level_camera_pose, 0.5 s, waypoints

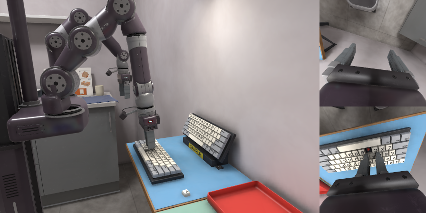R -42 318 738, 9 100 3, -32 0 95, 21. L -209 192 1156, 0 100 0, -44 0 90, 94. Base. Camera 369, 0 22 98, 100 2 0
R489580435509600503468500595021 L448548539500600500456500590094 B500500500

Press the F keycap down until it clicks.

R490579435512599496469507595007
